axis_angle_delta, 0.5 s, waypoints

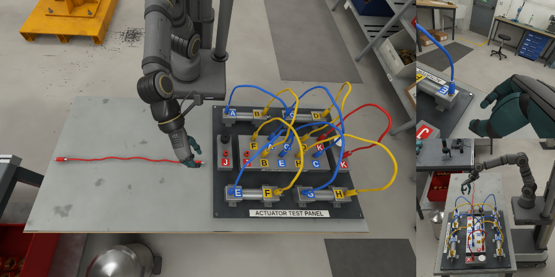R 562 76 975, -2 48 -88, 100 0 -3, 12, tips 13 22 104, 13 57 105, 5 36 62. Base. Camera 753 81 1482, -45 4 -89, -2 100 5

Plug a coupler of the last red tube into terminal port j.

position: -3.7 -4.7 -10.0; rotation: 1.00 -0.06 0.00 21.7; gripper: 1.2; thumb: 0.0 0.0 0.0; index: 0.0 0.0 0.0; middle: 0.0 0.0 0.0
base: 0.0 0.0 0.0
